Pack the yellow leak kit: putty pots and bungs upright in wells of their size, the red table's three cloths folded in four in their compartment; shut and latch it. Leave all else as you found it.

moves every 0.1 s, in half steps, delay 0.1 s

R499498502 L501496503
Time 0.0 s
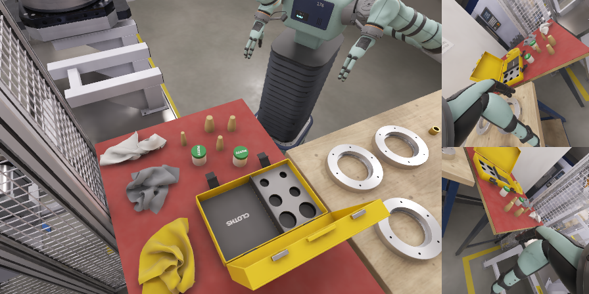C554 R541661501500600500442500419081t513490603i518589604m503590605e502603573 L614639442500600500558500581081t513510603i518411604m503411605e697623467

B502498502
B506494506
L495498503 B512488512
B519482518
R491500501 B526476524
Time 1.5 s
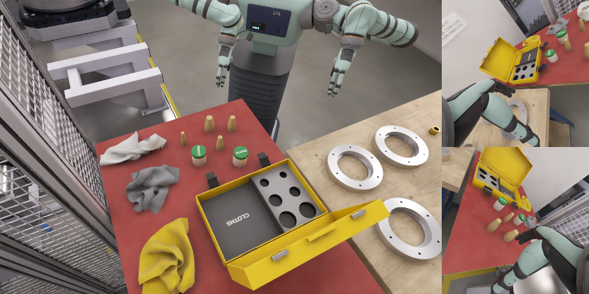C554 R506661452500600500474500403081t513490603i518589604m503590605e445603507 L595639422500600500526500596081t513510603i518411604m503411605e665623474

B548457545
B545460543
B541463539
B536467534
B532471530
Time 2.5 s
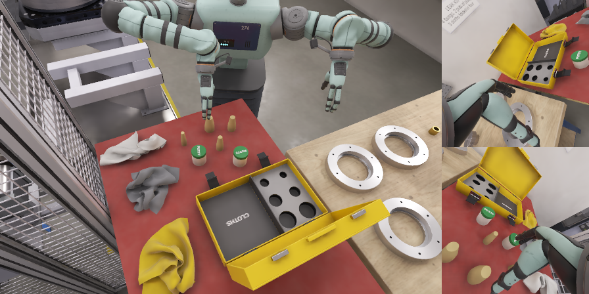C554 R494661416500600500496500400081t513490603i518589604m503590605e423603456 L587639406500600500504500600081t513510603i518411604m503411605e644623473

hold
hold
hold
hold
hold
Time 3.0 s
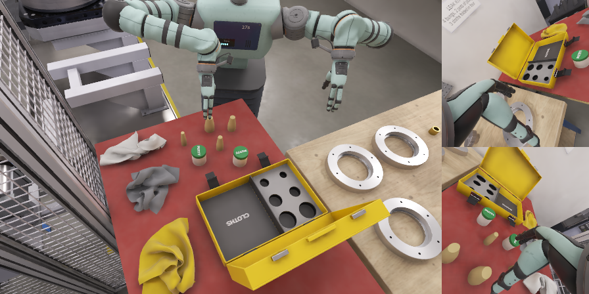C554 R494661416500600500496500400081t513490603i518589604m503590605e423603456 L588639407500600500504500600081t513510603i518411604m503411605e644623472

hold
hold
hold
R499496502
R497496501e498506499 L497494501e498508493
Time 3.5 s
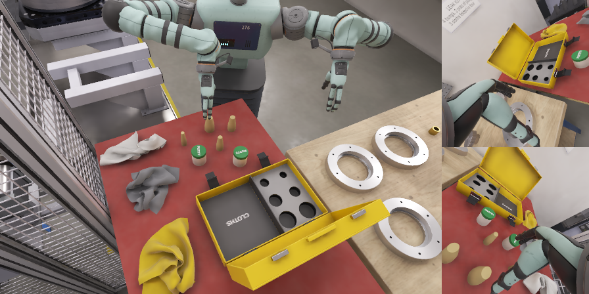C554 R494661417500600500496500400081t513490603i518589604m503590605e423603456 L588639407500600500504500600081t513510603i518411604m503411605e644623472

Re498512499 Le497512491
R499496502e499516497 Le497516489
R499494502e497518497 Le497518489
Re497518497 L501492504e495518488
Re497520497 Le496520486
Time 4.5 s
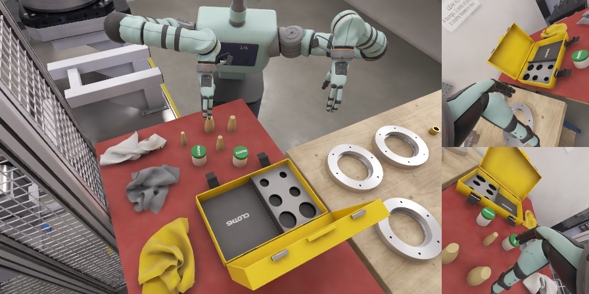C554 R494661416500600500496500400081t513490603i518589604m503590605e421614455 L588639407500600500504500600081t513510603i518411604m503411605e642633466

Re502524494 Le492524480
R499498504e502526494 L499498504e492524480
Re502522494 Le493520483
R500498500
R499498502
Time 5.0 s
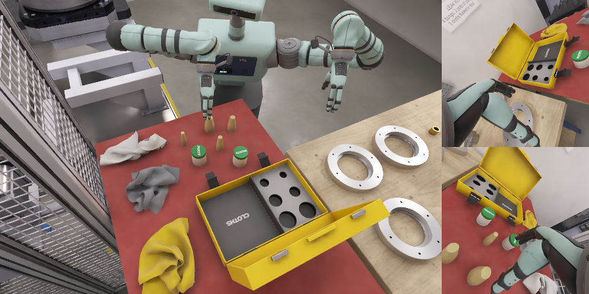C554 R494661416500600500496500400081t513490603i518589604m503590605e421619454 L588639406500600500505500600081t513510603i518411604m503411605e640638463

hold
L499500504
hold
hold
hold
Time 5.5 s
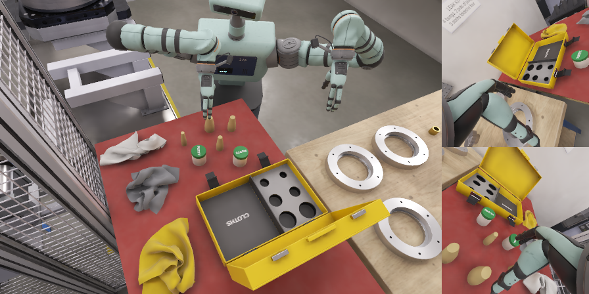C554 R494661416500600500496500400081t513490603i518589604m503590605e421619454 L588639407500600500504500600081t513510603i518411604m503411605e641638463

B506500500
B518500500
B531499499
B536499499
B532500499
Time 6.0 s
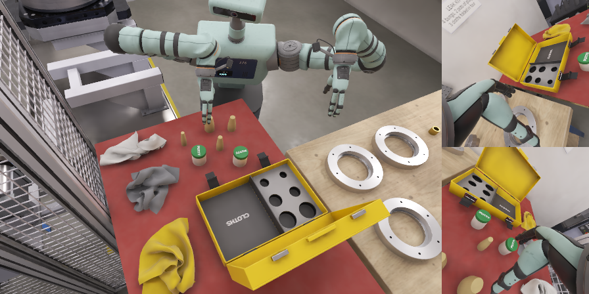C554 R493661405500600500495500400081t513490603i518589604m503590605e420619443 L587640395500600500505500600081t513510603i518411604m503411605e640638451

B520500499
hold
hold
hold
hold
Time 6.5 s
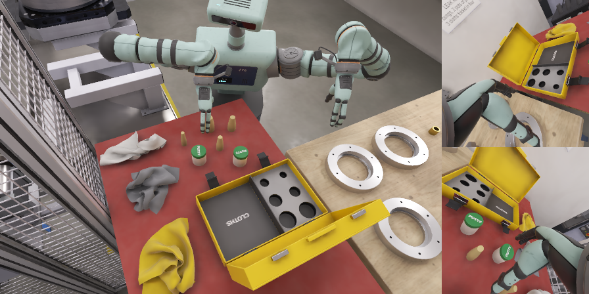C554 R493660402500600499495499400081t513490603i518589604m503590605e420618439 L586638393500600499505501600081t513510603i518411604m503411605e640637447

hold
hold
hold
hold
hold
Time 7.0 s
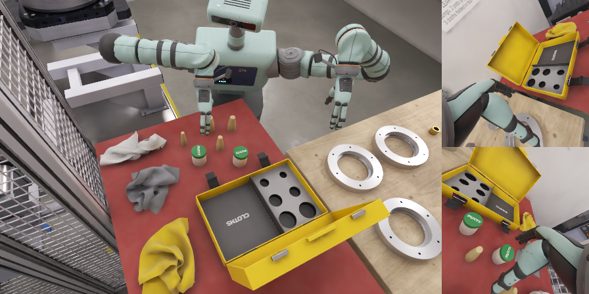C554 R493661400500600500495500400081t513490603i518589604m503590605e420619438 L586639390500600500505500600081t513510603i518411604m503411605e639638446

hold
R490498497500498500500 L484504497500502500500t500495501i500505501m500505500
R480494498 L470510497500504500500
R466490500500496500500 L452516499500506500500t500496501m500505500
R458490499500494500500 L437522499500508500500t500495501i500502501m500501500
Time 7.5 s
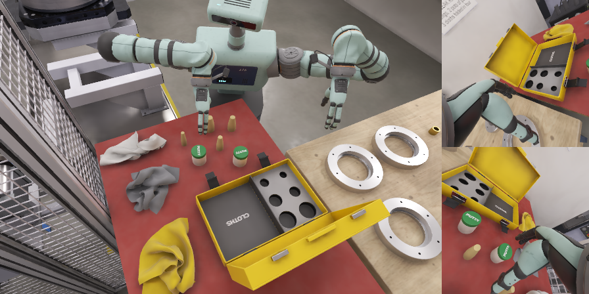C554 R489660400500600500497500400081t513490603i518589604m503590605e416620441 L581642390500600500507500600078t513506604i518416605m504415605e637638443

R453488497500492500500 L426526495500510500500t500499500i500501500m500501500
R449488496500492500500 L420530493500510500500
R447488496500492500500 L420532493500512500500
R447486496500492500500 L420532495499512502500i500498499e453524443
R449486496500492500500 L420530495499510502500
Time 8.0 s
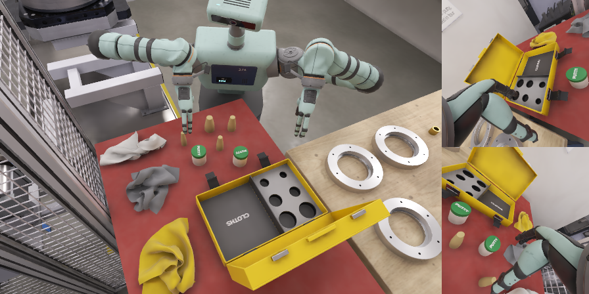C554 R475657398500600500505500400081t513490603i518589604m503590605e405624450 L559651388500600500517499598074t513505604i518420607m504416605e627641429

R449488496500492500500 L420530493500510500500
R449486496500492500500 L420530493498512499500
R449486496500494500500 L420532495497512501500
R449486496500494500500 L422532494499512502500e440532458
R451488497500492500500 L424530495499512502500e437534461
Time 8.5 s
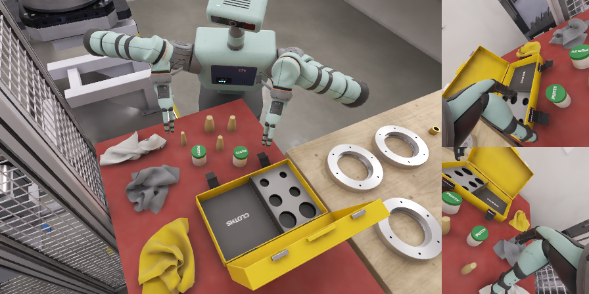C554 R461655396501600500512500401081t513490603i518589604m503590605e397628461 L537660385501600500528500596074t513505604i517420607m504416605e612646416

R457490497499492502500 L434526496499510502500e445530470
R465490497 L446524498499508502500e453526477
R475490498500496500500 L461516498e466522483
R485492500 L473510500500504500500
R492494499 L487504500
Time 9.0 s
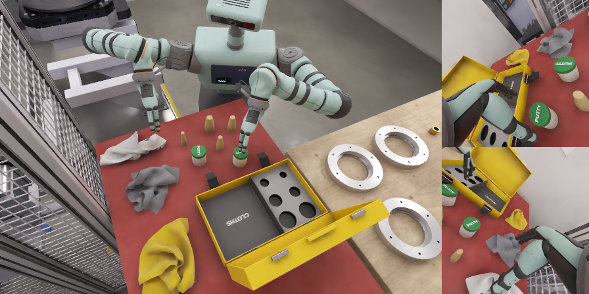C554 R452653395501600500517500402081t513490603i518589604m503590605e394630466 L523666384501600501534499594074t513505604i517420607m504416605e600650411

hold
hold
hold
hold
hold
R503496503 L503494503
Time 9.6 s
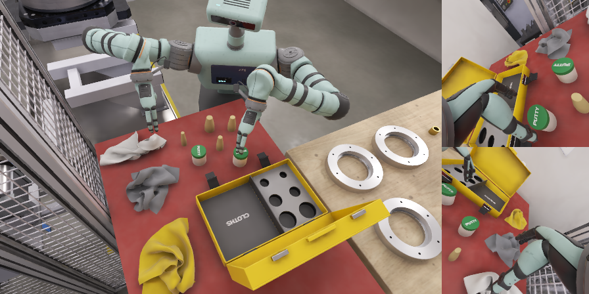C554 R451653395500600500517500401081t513490603i518589604m503590605e394630466 L523667384500600500534499594074t513505604i517420607m504416605e600651411

R505494504
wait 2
R501496503
hold
L501500503
L501508503
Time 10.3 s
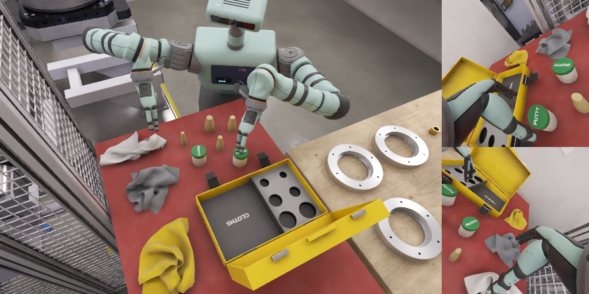C554 R452652395500600500517500401081t513490603i518589604m503590605e394630466 L523666384500600500534499594074t513505604i517420607m504416605e600651411

L501518503
L501526503
L501534503
L501540503
L501538503
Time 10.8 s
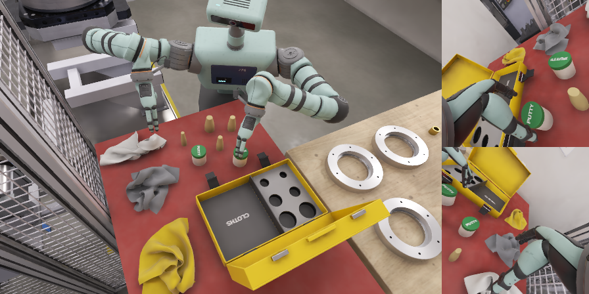C554 R452652395500600500517500401081t513490603i518589604m503590605e394630466 L523675384500600500534500594074t513505604i517420607m504416605e601656410

L501532503
L501524503
L501516503e498526499
L501510504
hold
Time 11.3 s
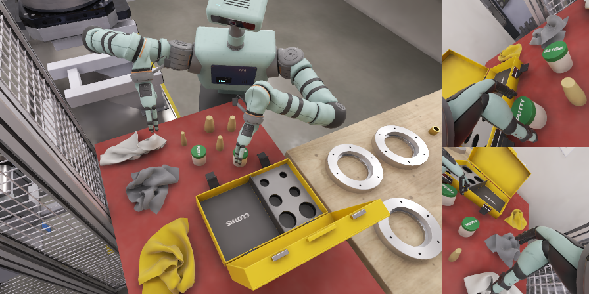C554 R452652395500600500517500401081t513490603i518589604m503590605e395630466 L522682384500600500534500594074t513505604i517420607m504416605e601662410

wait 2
L502498501t500495500i500497498m500505500
Li500497498
Lt500495500i500497498m500505500
Lt500495500i500497498m500505500
Lt500495500m500505500
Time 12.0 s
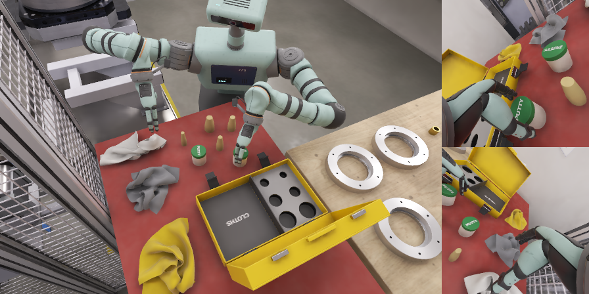C554 R452652395500600500517500401081t513490603i518589604m503590605e395630466 L522682384500600500534499594065t513499604i517420607m504422605e601662410

Lt500495500m500505500
Lt500495500i501492498m500505500
Lt500495500m500505500
Lt500495500m500505500
Lt500496500i500497499m500505500
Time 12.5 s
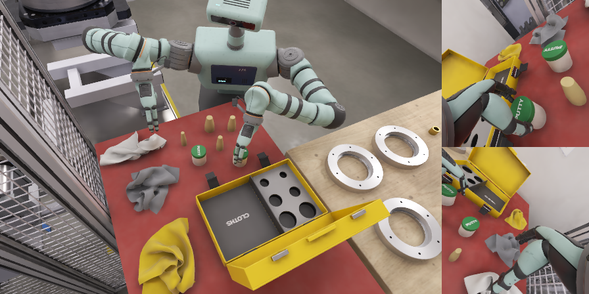C554 R452652395500600500517500401081t513490603i518589604m503590605e395630466 L522682384500600500534499594058t513492605i518413605m504429605e601662410

Lt500496500m500505500
Lt500501500m500505500
Lt500497500i500502501m500501500
Lt500490499i500507502m500502499
Lt501483498i499511503m500504499
Lt501483498m500505499
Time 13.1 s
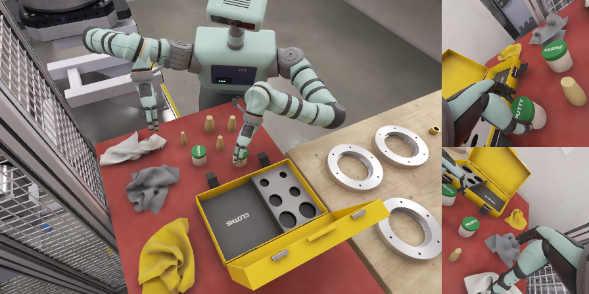C554 R452652395500600500517500401081t513490603i518589604m503590605e395630466 L522682384500600500534499594053t513489604i518416606m504431605e601662410

Lt500486498i500508501m500509498
Lt499489498m500511498
Lt499489498i500503500m501512498
Lt499488498i500502500m501513498
hold
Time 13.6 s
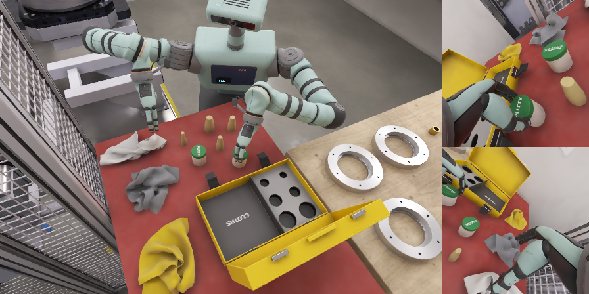C554 R452652395500600500517500401081t513490603i518589604m503590605e395630466 L522682384500600500534500594045t514485604i517426608m503430605e601662410

Lt499494499i500501500m500506499
Lt500499500i500499500m500499500
Lt500501500i500498500
Lt500501500i500497500m500498500
Lt500502500i500497500m500498500
Lt500503500i500497500m500497500
Lt499511500i500494499m500494500
Lt499511500i500492498
hold
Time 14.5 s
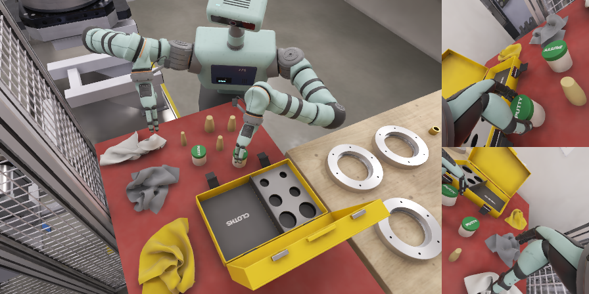C554 R452652395500600500517500401081t513490603i518589604m503590605e395630466 L522682384500600500534499594062t513495605i518419607m503423605e601662410

hold
Lt500502500i500499500
Li500502500
Li500503500
Li500503500
Li500503500
L501498503i500504500
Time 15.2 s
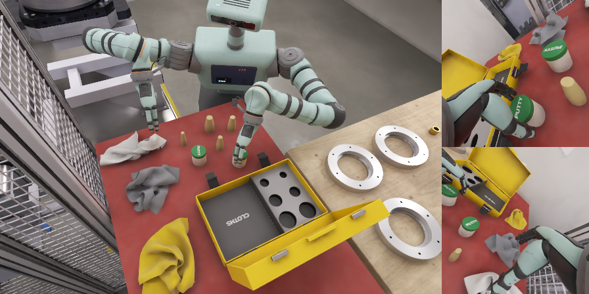C554 R452652395500600500517500401081t513490603i518589604m503590605e395630466 L522682384500600500534499594067t513500605i518419606m503422605e601662410

L501502503
L501504503
L503504503
hold
L501498503
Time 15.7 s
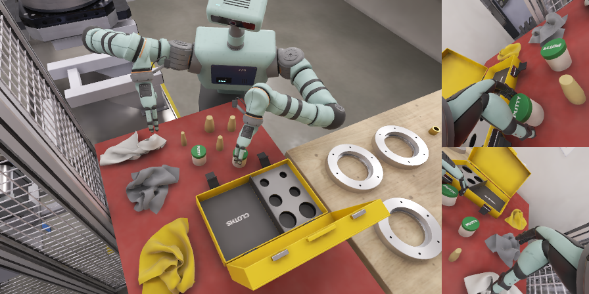C554 R452652395500600500517500401081t513490603i518589604m503590605e395630466 L522684384500600500534499594066t513500605i517422606m503422605e601663411

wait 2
Lt500498500i500501500m500503500
Lt500495500i500503500m500505500
hold
Lt500496500i500503500m500505500
Lt500496500i500503500m500505500
Lt500496500i500503500m500505500
Lt500496500i500503500m501500500
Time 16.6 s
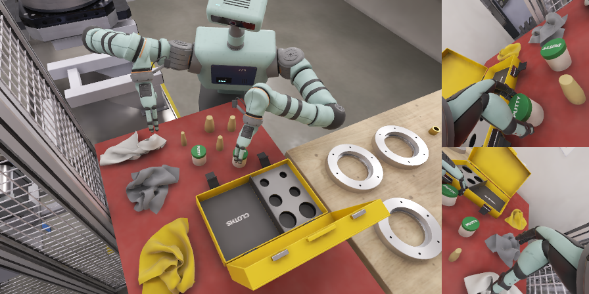C554 R452652395500600500517500401081t513490603i518589604m503590605e395630466 L522684384500600500534499594054t513494605i517426606m503428605e601663410

Lt500496500i500503500m500498500
Lt500496500i500503500
Lt499496500i500504500
Lt499496500i500499500
Lt500495500i500502500m500502500
Lt501489498i500506499m500505499
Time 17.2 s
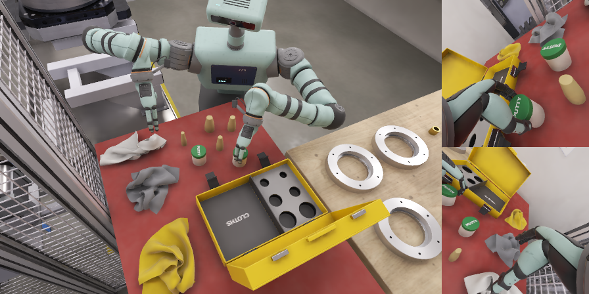C554 R452652395500600500517500401081t513490603i518589604m503590605e395630466 L522684384500600500534499594049t512489605i517428606m503428605e601663410

Lt502485498i500511499m500506499
Li500511499
Lt501484497i500513499m500507499
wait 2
L501484503
L501468503
L501450503
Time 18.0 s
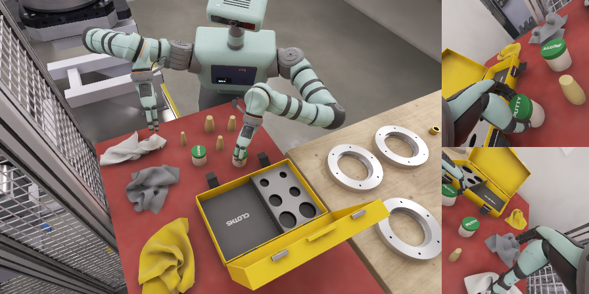C554 R452653395500600500517500401081t513490603i518589604m503590605e395630466 L522682384500600500534499594045t513488604i518430605m503431605e601661410

L504436501
L507428498
L516430490499502502500
L534450473497504501500e513500504
L551474458498504499500
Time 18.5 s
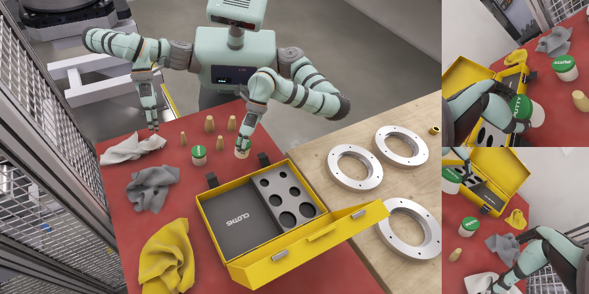C554 R452652395500600500517500401081t513490603i518589604m503590605e395630466 L525665382500600500535500594045t513488604i518430605m503431605e602652411

L558490449500504500500
L561496448500506500500
L560496450500506500500
L558496449498504499500
L558496449498504499500
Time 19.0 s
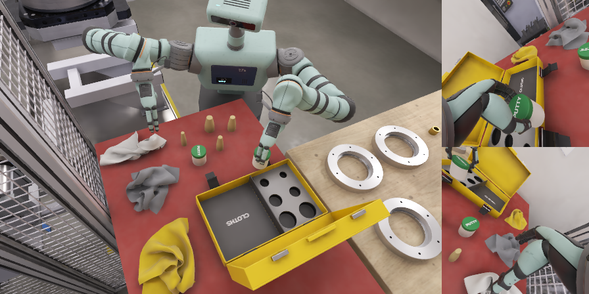C554 R452652395500600500517500401081t513490603i518589604m503590605e394630466 L540664367500600501540500592045t513488604i518430605m503431605e609658414

L558496449500506500500
L558496449498506499500e502522501
L558498449498504499500e498520499
L558496451498504499500t502483498i499512499e496512499
L558496451498506499500
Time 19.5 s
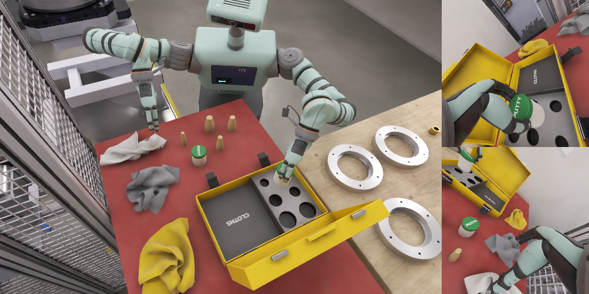C554 R452652395500600500517500401081t513490603i518589604m503590605e394630466 L556664352500600500545500590045t513488604i518430605m503431605e611662415

L558496451498506499500
L556498451500504500500
L553504452498504499500
L547516458498504499500
L531532476
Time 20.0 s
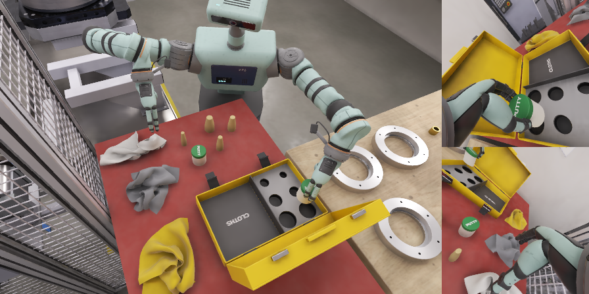C554 R452652395500600500517500401081t513490603i518589604m503590605e394630466 L572665338499600500549500587045t514488605i517430605m503431605e609662413

L511540493
L501534503
L499524504
L499512504
hold
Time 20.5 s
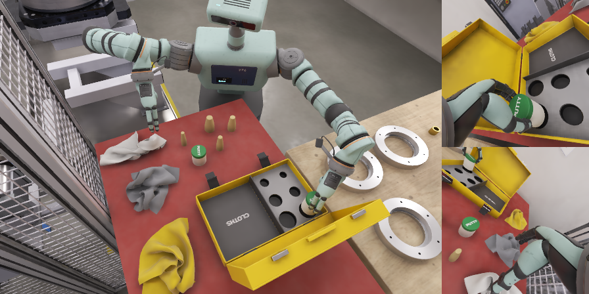C554 R452652395500600500517500401081t513490603i518589604m503590605e394630466 L574675336500600500550500587045t514488605i517430605m503431605e610667414

hold
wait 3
L499494504t500483497m501505500
hold
hold
hold
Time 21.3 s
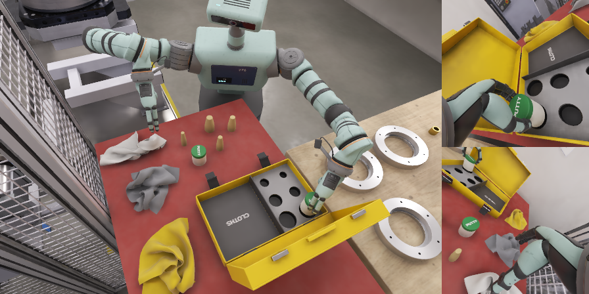C554 R452652395500600500517500401081t513490603i518589604m503590605e394630466 L574675336500600500550500587045t513488605i517430605m503431606e610667414

L501498503
L501502503
L501508503
L501512503
L501514503
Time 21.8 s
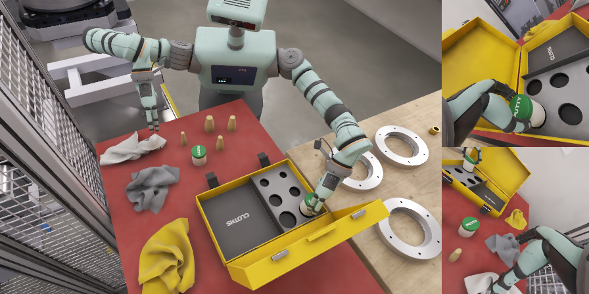C554 R452652395500600500517500401081t513490603i518589604m503590605e394630466 L574677336500600500550500587045t513488605i517430605m504431606e611669415

L501514503
L501512504
L501510504
L501506503
L501502503
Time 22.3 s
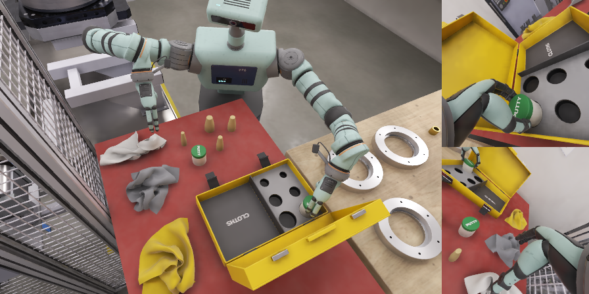C554 R452652395500600500517500401081t513490603i518589604m503590605e394630466 L574681336500600500550500587045t513488605i517430605m504431606e611671415

hold
L499498504
hold
hold
Lt501487498i500509499m500504499
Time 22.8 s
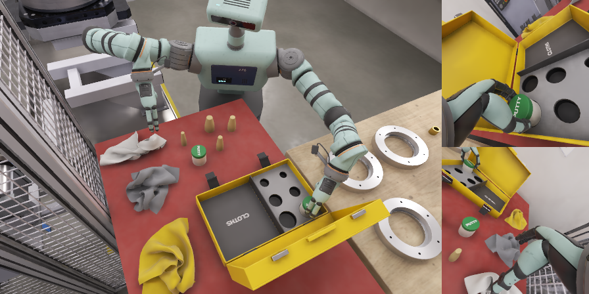C554 R452652395500600500517500401081t513490603i518589604m503590605e394630466 L574682336500600500550500587048t513489605i518428605m503429606e611672416

Lt500496500i500503500m500501500
Lt500501500i500499500m500499500
Lt500501500i500499500m500499500
Lt500502500i500498500m500498500
Lt500502500i500498500m500498500
Lt500507500i500495500m500495500
Li500496500m500496500
Li500499500m500498500
Li500502500
Li500502500
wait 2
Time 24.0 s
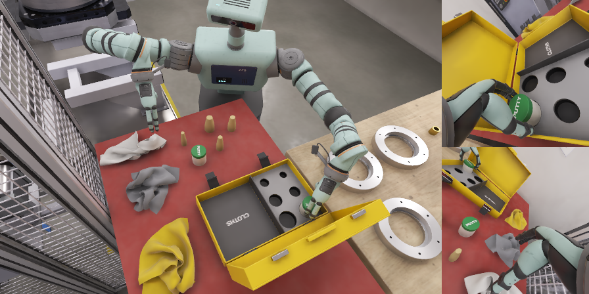C554 R452652395500600500517500401081t513490603i518589604m503590605e394630466 L574682336500600500550500587059t513496605i518425605m503425606e611672416

L501490503
L501482503
L501472503
L501466504
L501468504
L499470502
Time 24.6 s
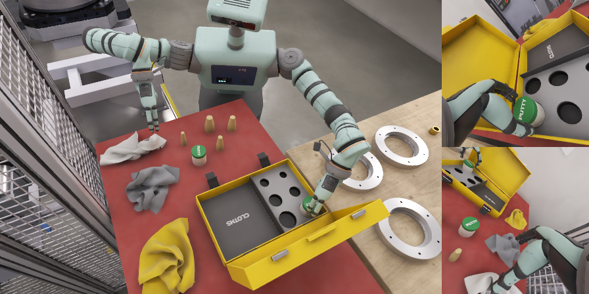C554 R452652395500600500517500401081t513490603i518589604m503590605e394630466 L574676336500600500550500587059t513496605i518425605m503425606e611668415

L499476502
L501482503
L501490503
hold
hold
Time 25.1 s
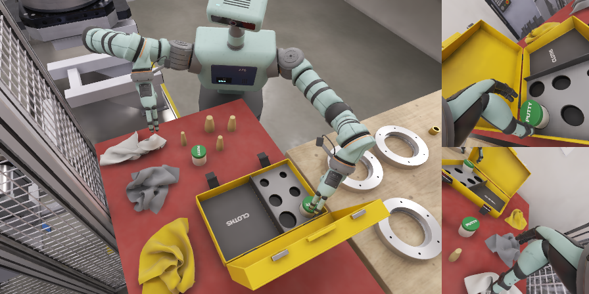C554 R452652395500600500517500401081t513490603i518589604m503590605e394630466 L574672336500600500550500587059t513496605i518425605m503425606e610665414

L488488511t500504500i500496500m500496500
L475480519t500506500i500494500m500494500
L462476528
L449474534
L437480539500500500500
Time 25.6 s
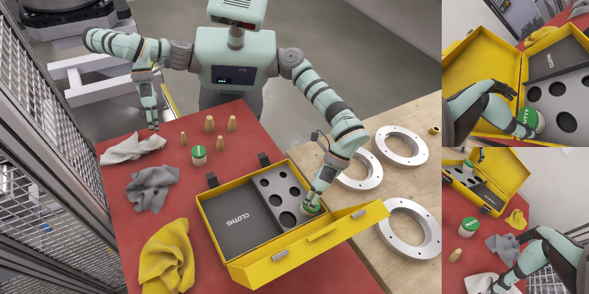C554 R452652395500600500517500401081t513490603i518589604m503590605e394630466 L568669340500600500549500587070t513502605i518420605m503420606e609664414

L428490542
L425496545500498500500
L423498545
L423496545502498501500e468502488
L425496545502498501500
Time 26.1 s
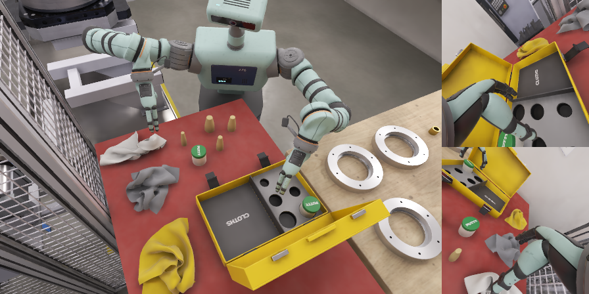C554 R452652395500600500517500401081t513490603i518589604m503590605e394630466 L547667351501600499548500588071t513502605i518419605m503419606e604663412

L425496545499498502500
L425496545499498502500
L425498545502498501500
L425498543502498501500
L423496545499498502500
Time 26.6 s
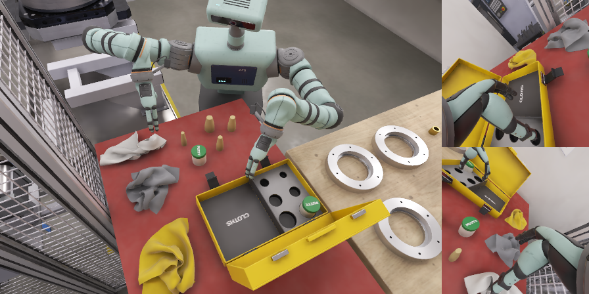C554 R452652395500600500517500401081t513490603i518589604m503590605e395630466 L526667363501600500546500589071t513502605i518419605m503419606e595660409

L425496545499498502500e447490489
L425496545500498500500e442490492
L425496545500498500500e441488494
L425496545
L425498545499498502500
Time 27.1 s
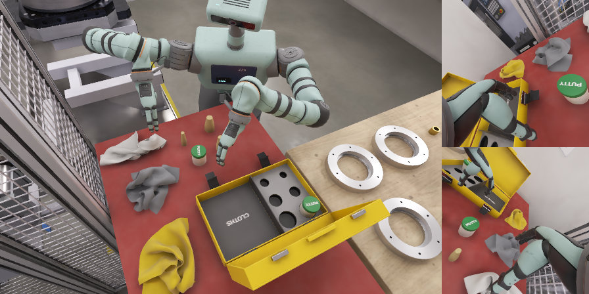C554 R452653395500600500517500401081t513490603i518589604m503590605e395630466 L504667375501600500544500590071t513502605i518419605m503419606e579655407

L427496544
L432500543502498501500
L450518532
L473536519499500502500
L491536508
